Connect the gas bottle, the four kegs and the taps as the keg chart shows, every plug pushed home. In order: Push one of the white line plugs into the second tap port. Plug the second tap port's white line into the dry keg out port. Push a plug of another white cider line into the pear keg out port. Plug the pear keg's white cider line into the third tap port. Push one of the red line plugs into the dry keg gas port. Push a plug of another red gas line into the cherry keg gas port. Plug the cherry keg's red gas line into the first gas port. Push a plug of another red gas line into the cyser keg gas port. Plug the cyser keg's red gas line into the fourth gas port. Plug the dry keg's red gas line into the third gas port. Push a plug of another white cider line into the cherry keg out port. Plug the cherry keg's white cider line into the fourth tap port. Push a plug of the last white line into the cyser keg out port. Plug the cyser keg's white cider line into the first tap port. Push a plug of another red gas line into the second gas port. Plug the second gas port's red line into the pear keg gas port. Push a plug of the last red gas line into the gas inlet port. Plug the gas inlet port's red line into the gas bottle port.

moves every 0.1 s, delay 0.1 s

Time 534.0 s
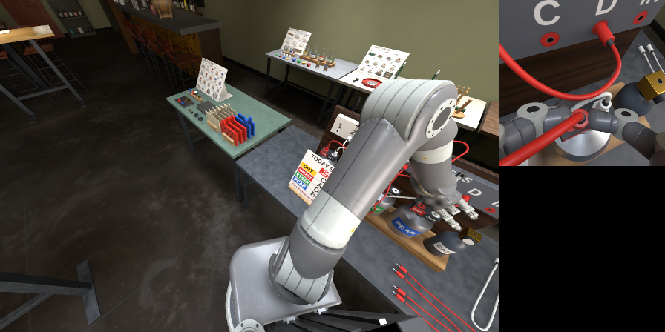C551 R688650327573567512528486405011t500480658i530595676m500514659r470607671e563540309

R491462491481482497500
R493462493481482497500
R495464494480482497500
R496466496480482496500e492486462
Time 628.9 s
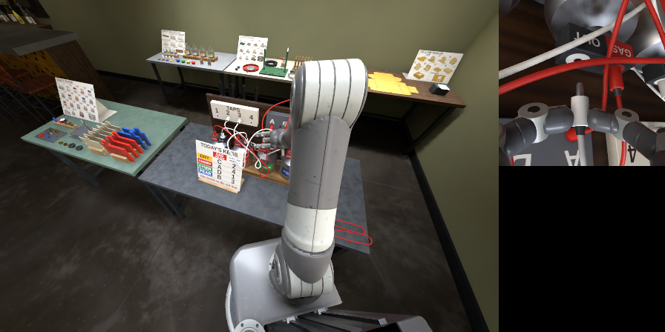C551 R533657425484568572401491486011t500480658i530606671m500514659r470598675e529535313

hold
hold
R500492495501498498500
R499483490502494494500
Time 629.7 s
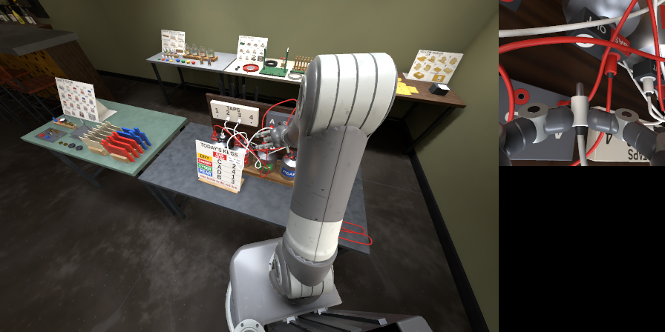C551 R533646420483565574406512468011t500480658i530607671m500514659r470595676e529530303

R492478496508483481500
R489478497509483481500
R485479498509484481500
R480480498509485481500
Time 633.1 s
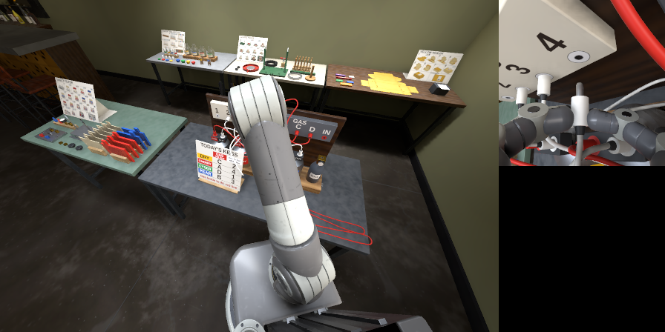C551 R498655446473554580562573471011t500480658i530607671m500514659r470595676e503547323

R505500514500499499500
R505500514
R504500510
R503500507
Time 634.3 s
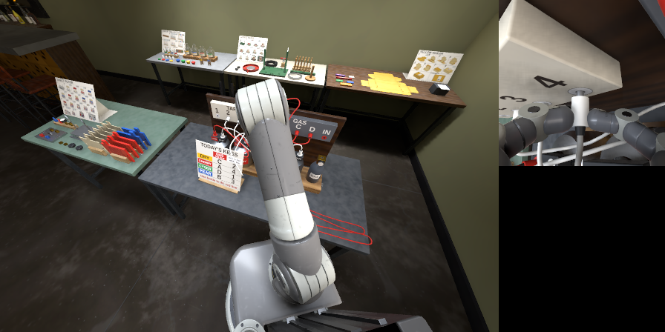C551 R501655455473554580563572472011t500481658i530607671m500515659r470595676e505550328

hold
hold
R502500504
R502500507
R503500508
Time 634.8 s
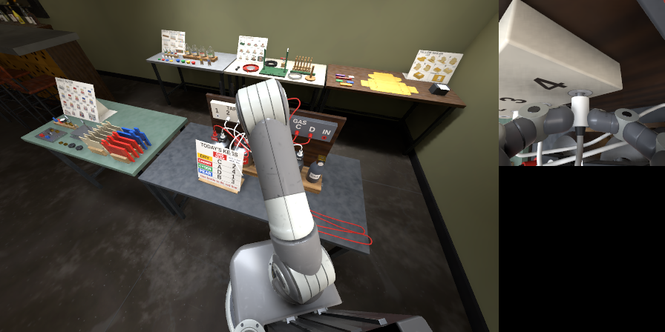C551 R501655456473554580563572472011t500481658i530607671m500515659r470595676e506551329

R504500510
R504500511
R504500510
R504500509
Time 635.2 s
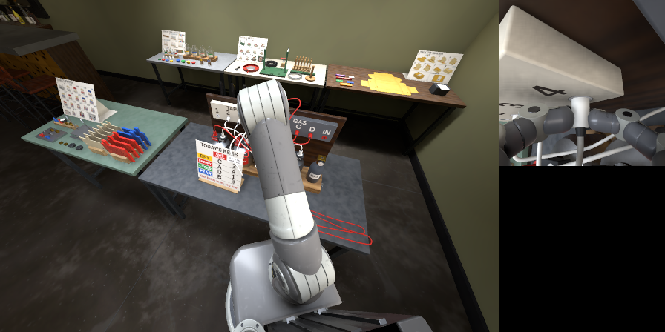C551 R501655457473554580563572472011t500481657i530607671m500515659r470595676e506551330

hold
R502500504
R501500500
R501500499
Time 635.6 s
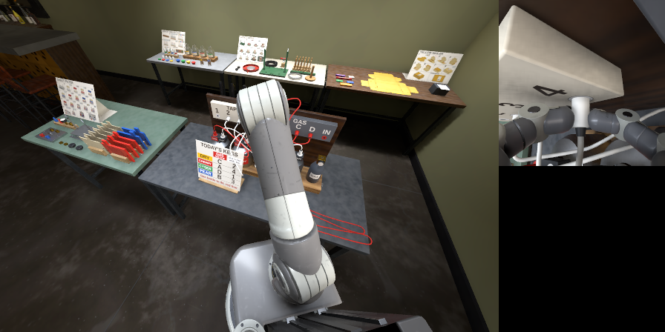C551 R501655457473554580563572472011t500481657i530607671m500515659r470595676e506551330

R501500500
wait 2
R501500500t500513493i500503498m500480489r500502499
R500500499500500500500t500505497i500509493m500491495r500514493
R499500498t500496501i500515488m500505500r500517491
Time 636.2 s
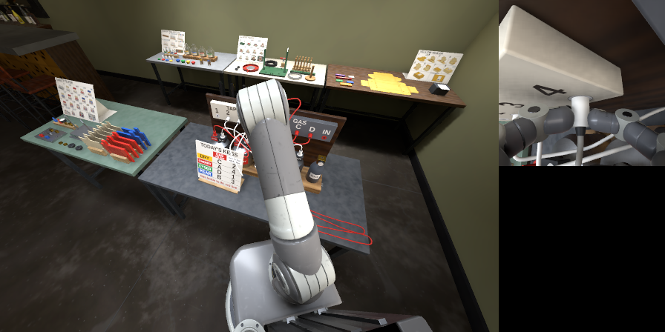C551 R501655456473554580563572472011t500481658i530607671m500515659r470595676e506551329

R499500497t500492501i500514489m500510501r500521487
Rt500492501i500515488m500511501r500516489
R499500497t500494500i500511490m500508501r500513490
R496500491t500498499i500509491m500502500
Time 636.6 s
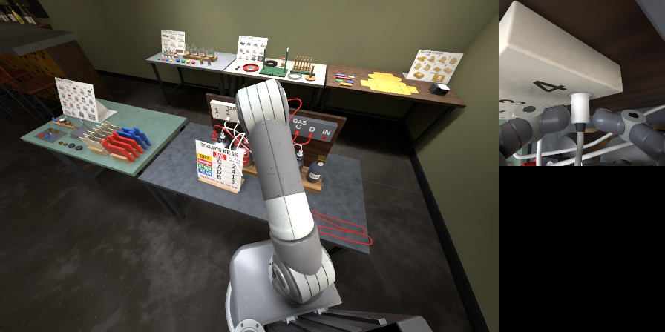C551 R501655456473554580563572472025t500475658i530620661m500523660r470618663e506551329

R491500484
R487496479i500504495m500499500
R486491477i500502498
R486481476i500501499
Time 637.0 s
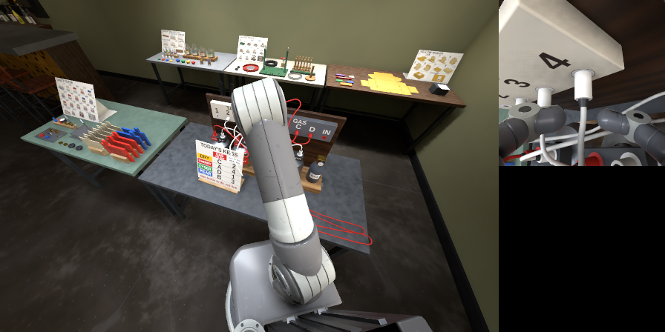C551 R497654448473554580563572472029t500473657i530626655m500525660r470624657e503546322

R485472475i500502499
R487464473
R490460470i500497503
R496459468i500496504
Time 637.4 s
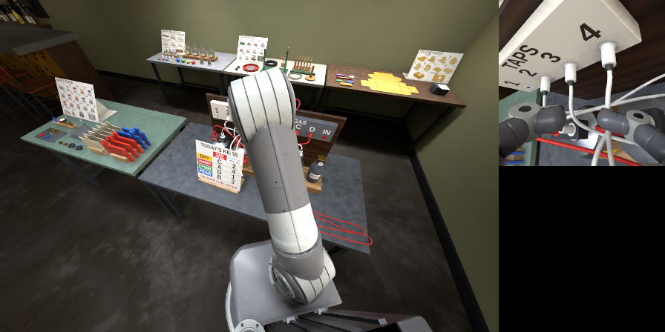C551 R491641437473554580563572472029t500473657i530629653m500525660r470625657e507535306

R500459466
R504460465
R507461467i500499501
R509465472
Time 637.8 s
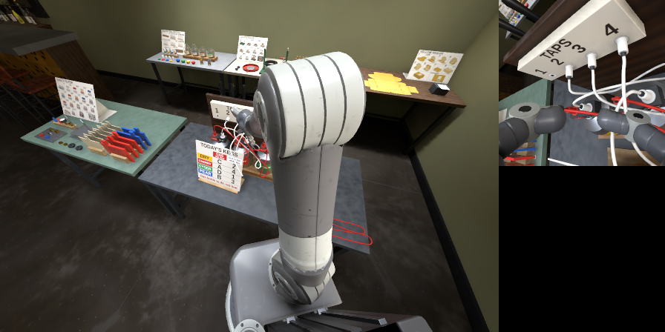C551 R490625423473554580563572472029t500473657i530625656m500525660r470625657e516527290

R509469478
R506480487
hold
R500500501
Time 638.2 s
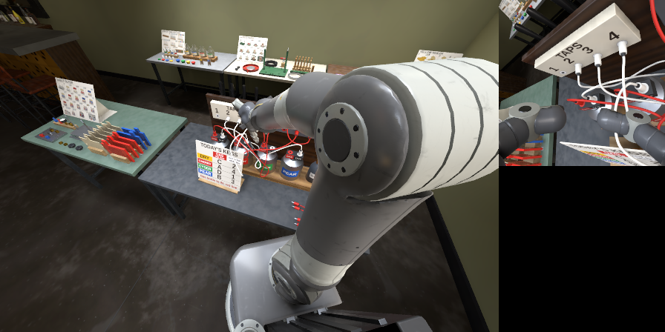C551 R494612414473554580563572472029t500473657i530625657m500525660r470625657e528524276

hold
hold
hold
hold
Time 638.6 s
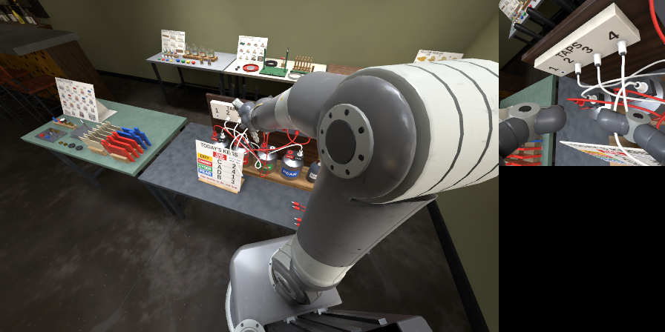C551 R494612414473554580563572472029t500473657i530625657m500525660r470625657e529523275

hold
B500500497
B500500492
B500500487
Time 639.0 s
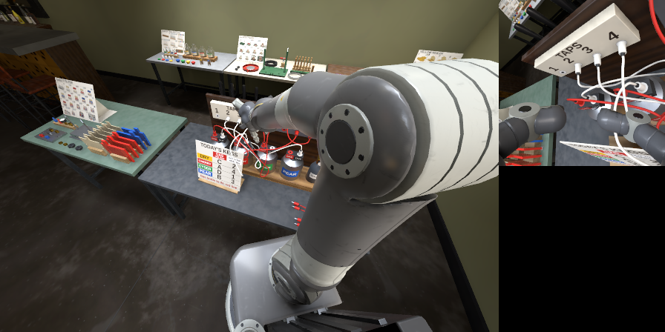C551 R494612414473554580563572472029t500473657i530625657m500525660r470625657e529523275

B500500482
B500500478
R501500500 B500500474
B500500469
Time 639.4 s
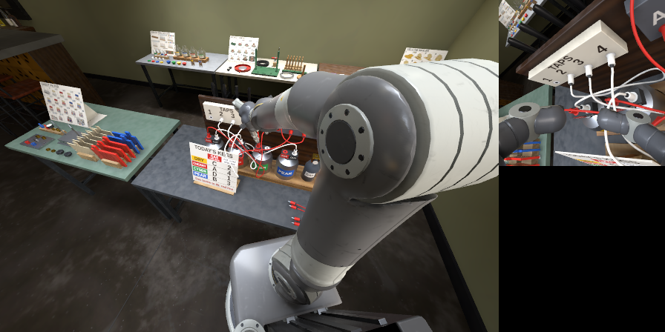C551 R494612414473554580563572472029t500473657i530625657m500525660r470625657e529523275

R501500500 B500500465
B500500461
B500500457
B500500453
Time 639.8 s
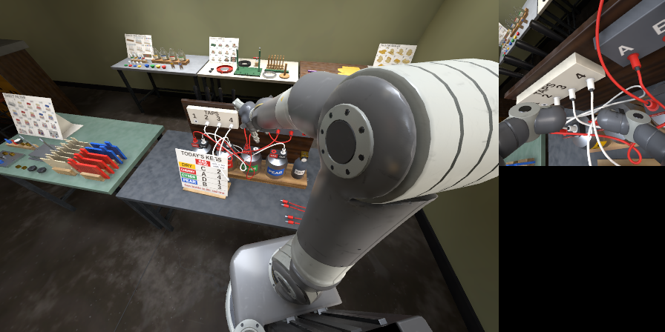C551 R494612414473554580563572472029t500473657i530625657m500525660r470625657e529523275

R501500500 B500500449
B500500445
B500500442
B500500438
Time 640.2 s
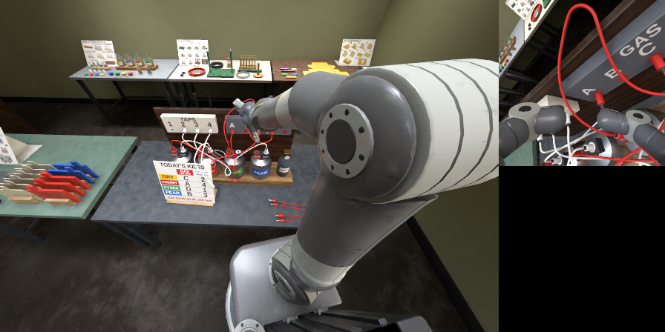C551 R494612414473554580563572472029t500473657i530625657m500525660r470625657e529523275

B500500435
B500500432
B500500430
R501500500 B500500428
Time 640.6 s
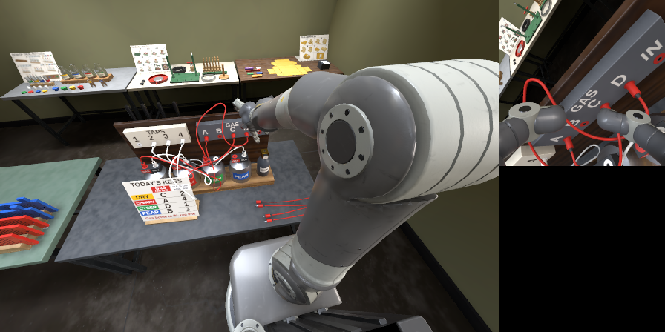C551 R494612414473554580563572472029t500473657i530625657m500525660r470625657e529523275

B500500425
B500500422
B500500421
B500500419
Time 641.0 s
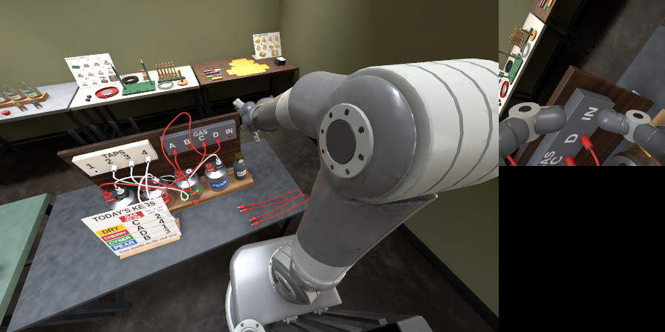C551 R495612414473554580563572472029t500473657i530625657m500525660r470625657e529523275

B500500417
B500500416
B500500416
B500500415
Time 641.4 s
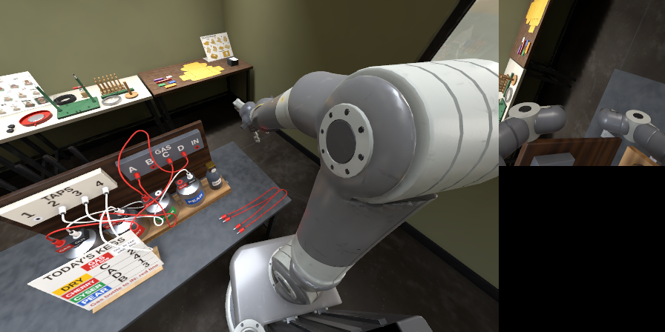C551 R495612414473554580563572472029t500473657i530625657m500525660r470625657e529523275

B500500414
B500500414
B500500414
B500500414
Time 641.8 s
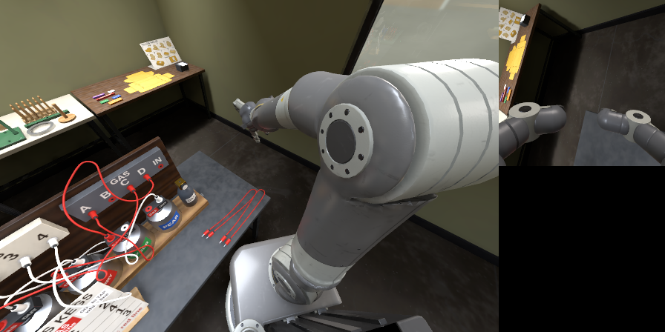C551 R495612414473554580563572472029t500473657i530625657m500525660r470625657e529523275

B500500415
B500500416
B500500417
B500500418
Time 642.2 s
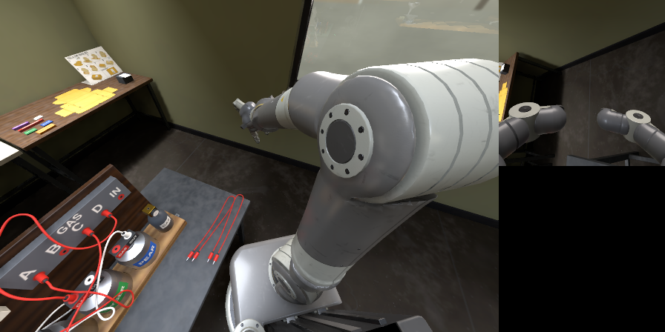C551 R495612414473554580563572472029t500473657i530625657m500525660r470625657e530523275

B500500419
B500500422
B500500424
B500500426
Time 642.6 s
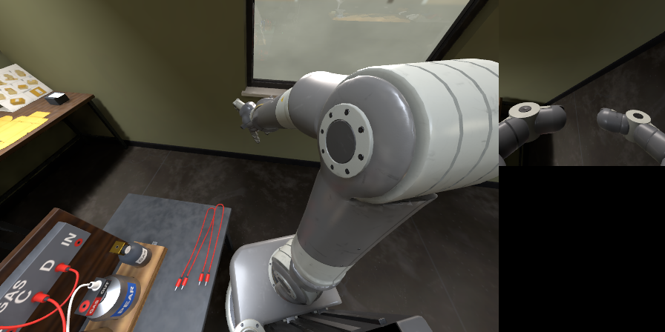C551 R495612414473554580563572472029t500473657i530625657m500525660r470625657e529523275

B500500428
B500500431
B500500434
B500500437
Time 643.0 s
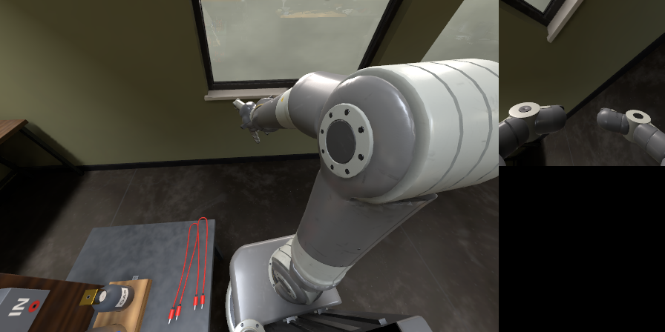C551 R495612414473554580563572472029t500473657i530625657m500525660r470625657e529523275

B500500440
B500500444
B500500447
R499499500 B500500451
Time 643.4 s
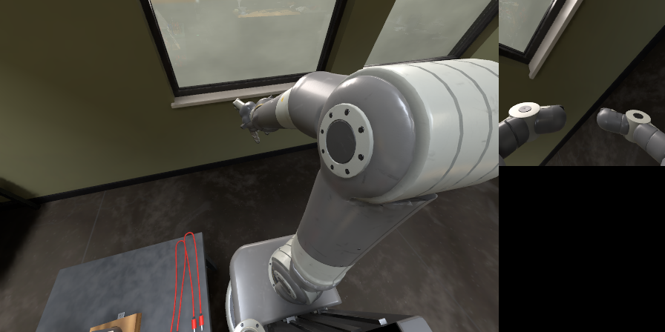C551 R495612414473554580563572472029t500473657i530625657m500525660r470625657e529523275

B500500455
B500500459
R500500500 B500500463
B500500468
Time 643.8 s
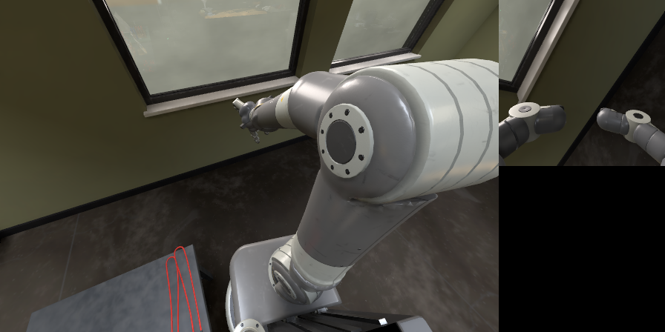C551 R494612414473554580563572472029t500473657i530625657m500525660r470625657e529523275

B500500472
B500500476
B500500481
R499500500 B500500485
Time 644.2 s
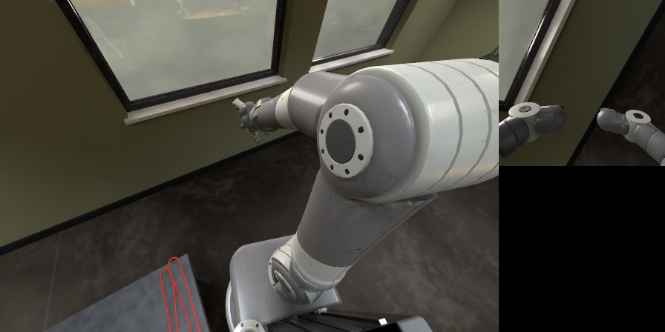C551 R494612414473554580563572472029t500473657i530625657m500525660r470625657e529524275

B500500490
B500500495
hold
hold
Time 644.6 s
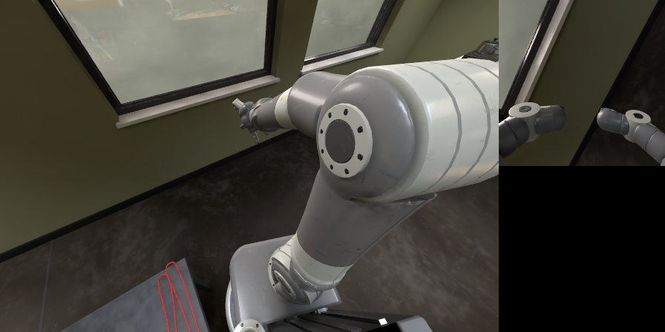C551 R494612414473554580563572472029t500473657i530625657m500525660r470625657e529524275

hold
B502500500
B510500500
B522500501
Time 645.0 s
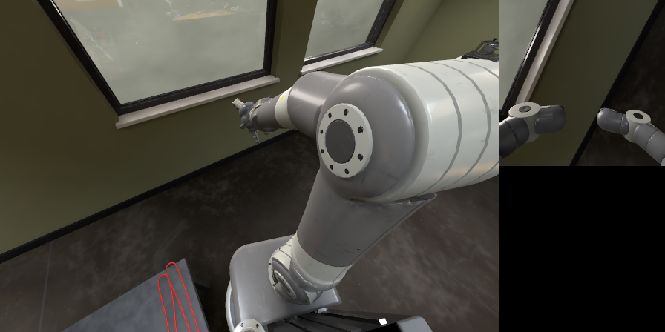C551 R494612414473554580563572472029t500473657i530625657m500525660r470625657e529524276

B534500502
B544500502
B552500502
B559500502
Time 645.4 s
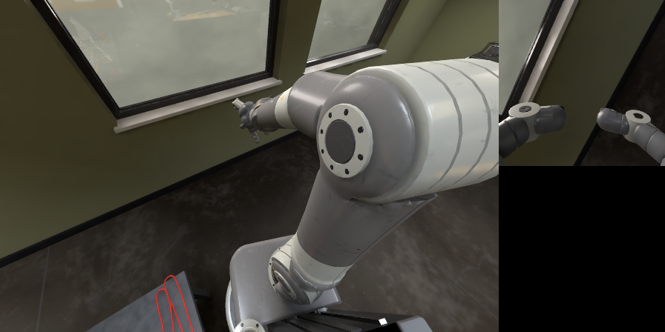C551 R494612414473554580563572472029t500473657i530625657m500525660r470625657e529524273

B563500502
B563500502
B562500502
B558500502
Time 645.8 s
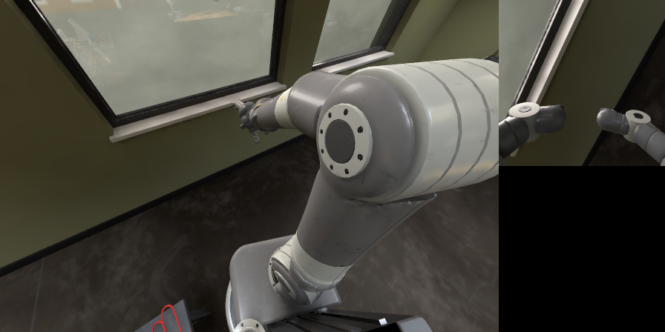C551 R494612414473554580563572472029t500473657i530625657m500525660r470625657e529524272

B551500502
B543500502
B533500502
B522500501
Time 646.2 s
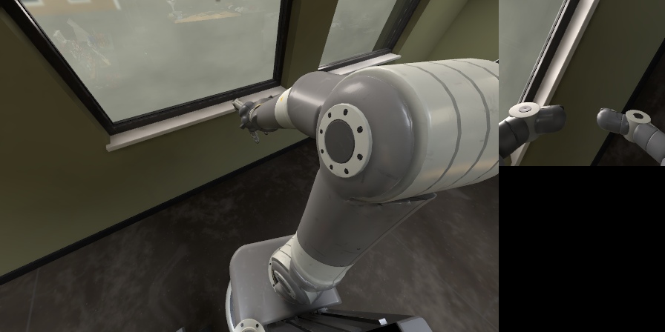C551 R494612414473554580563572472029t500473657i530625657m500525660r470625657e529524273

B509500500
B503500501
B503500505
B506500510
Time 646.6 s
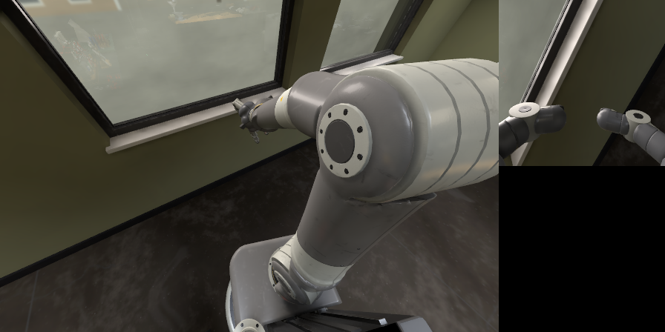C551 R494612414473554580563572472029t500473657i530625657m500525660r470625657e528524276

B510500514
B513500518
B516500523
R499500500 B519501527
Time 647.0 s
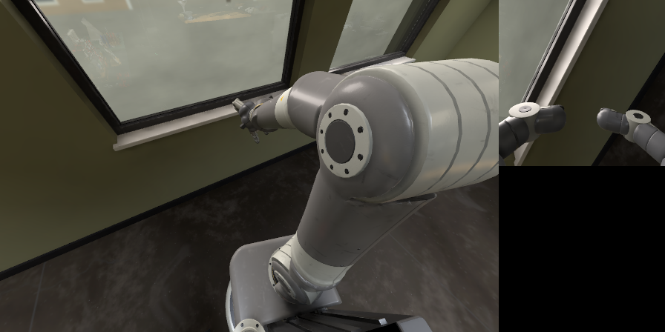C551 R494612414473554580563572472029t500473657i530625657m500525660r470625657e529524275

B522501531
B525501534
B528501537
B530501541
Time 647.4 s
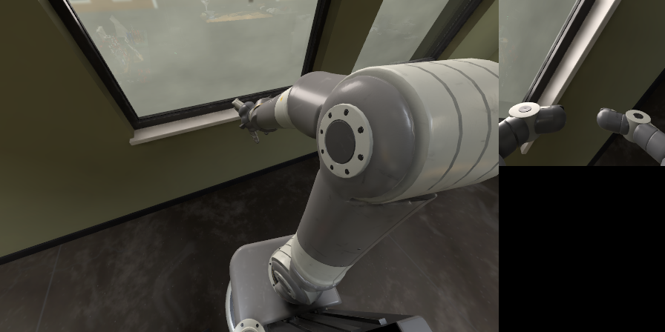C551 R494612414473554580563572472029t500473657i530625657m500525660r470625657e528524276

B533502546
R499500500 B535502550
B538502551
B540502554
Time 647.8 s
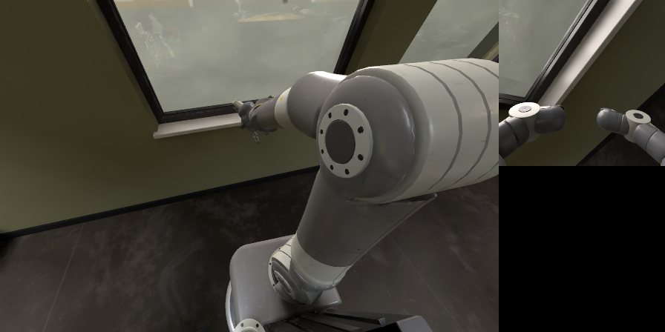C551 R494612414473554580563572472029t500473657i530625657m500525660r470625657e529524274

B543502558
B545503562
B547503565
R499500500 B549503566
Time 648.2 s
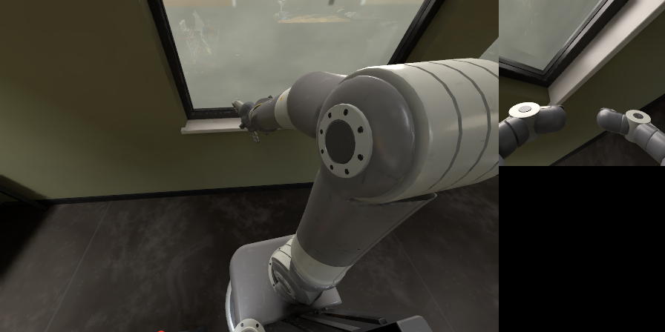C551 R493612414473554580563572472029t500473657i530625657m500525660r470625657e530524273

B550503569
B552504572
R499500499 B554504574
B556504575
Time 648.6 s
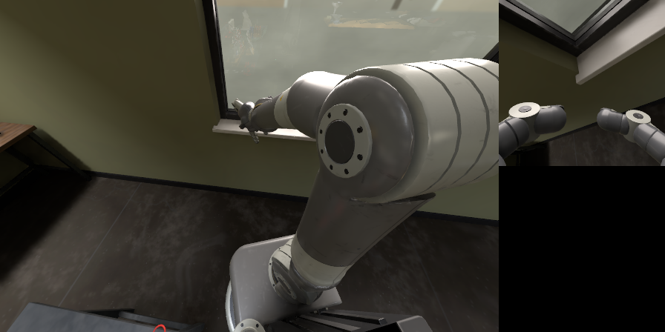C551 R493612414473554580563572472029t500473657i530625657m500525660r470625657e530524273

B556504577
B557505580
B559505581
B560505580
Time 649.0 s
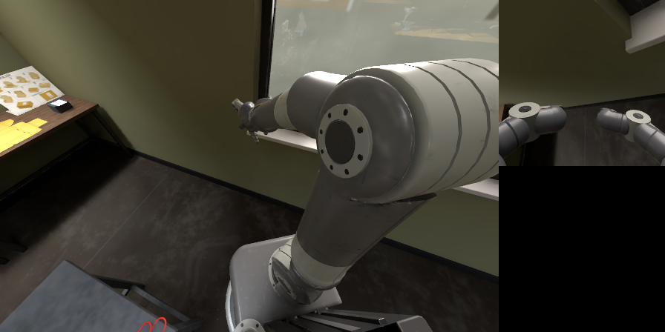C551 R493612413473554580563572472029t500473657i530625657m500525660r470625657e530524272

B560505582
B561505583
R499499499 B561505583
B561506585
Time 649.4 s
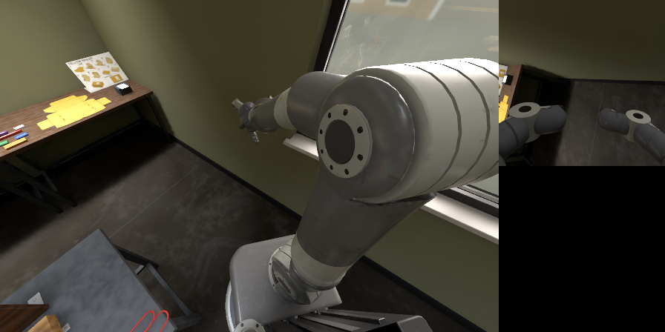C551 R493612414473554580563572472029t500473657i530625657m500525660r470625657e530524272

B562506585
B562506583
B562506583
B561505582
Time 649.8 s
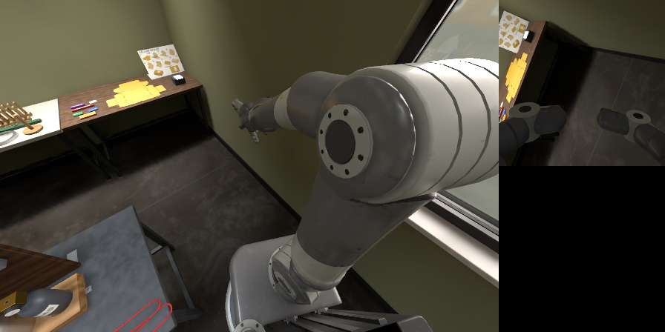C551 R493612413473554580563572472029t500473657i530625657m500525660r470625657e530524272

B560505581
B560505582
B559505580
B558505578
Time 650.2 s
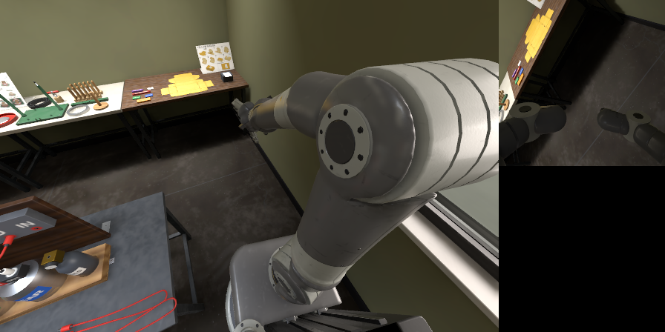C551 R493612413473554580563572472029t500473657i530625657m500525660r470625657e530524272

B557505576
B556505574
B555504573
B554504570
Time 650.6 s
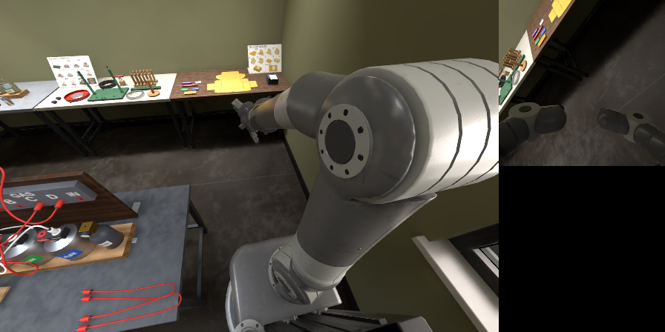C551 R493612413473554580563572472029t500473657i530625657m500525660r470625657e530524272

B552504568
B550504566
B548503562
B546503559
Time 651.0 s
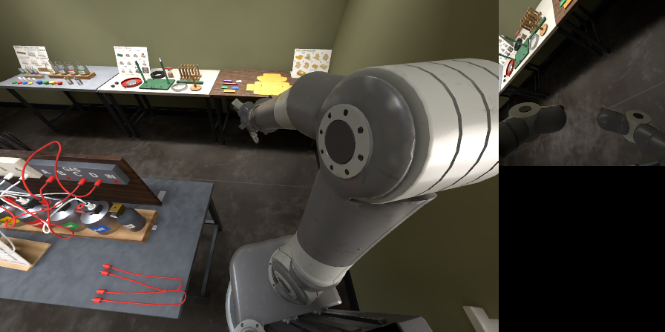C551 R493612413473554580563572472029t500473657i530625657m500525660r470625657e530524273

R501500500 B544503558
B542502554
B540502550
R501499500 B537502548
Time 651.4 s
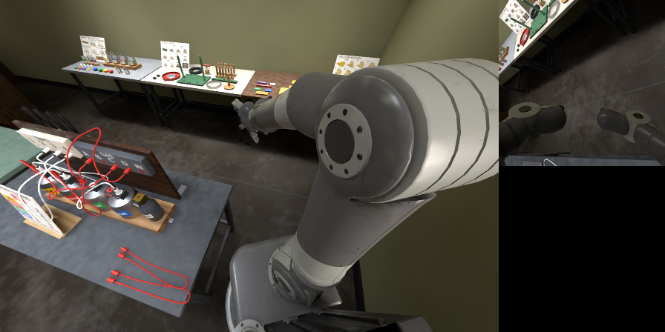C551 R494612414473554580563572472029t500473657i530625657m500525660r470625657e529523273

B535502545
B532501540
B530501537
B527501534
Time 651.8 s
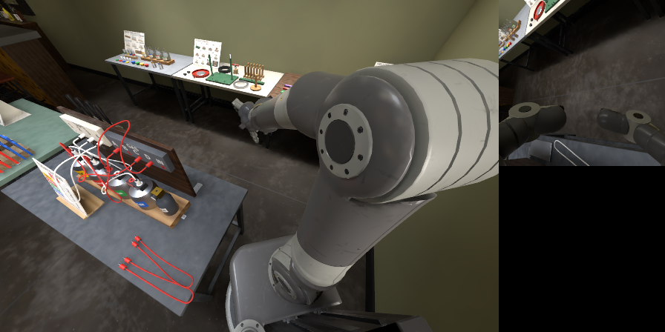C551 R494612414473554580563572472029t500473657i530625657m500525660r470625657e528524275

B525501531
B522501526
R501500499 B519500523
B515500519
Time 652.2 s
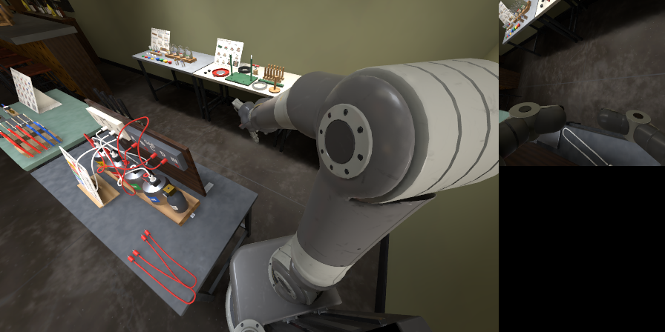C551 R494612414473554580563572472029t500473657i530625657m500525660r470625657e529523274

B513500518
R501499500 B510500515
B507500511
B504500507
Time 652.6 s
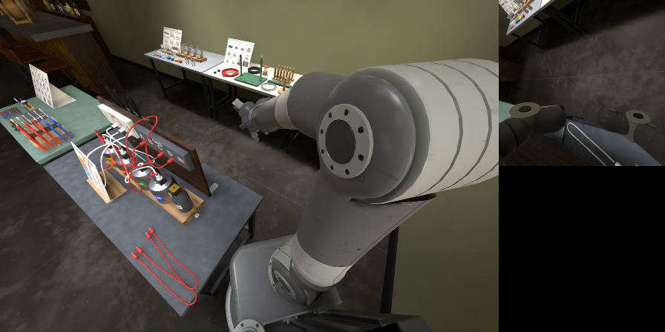C551 R494612414473554580563572472029t500473657i530625657m500525660r470625657e529523275

hold
hold
R496500494502496498500t500498500m500502500 B500500500
R489502489503491496500t500493500m500507500
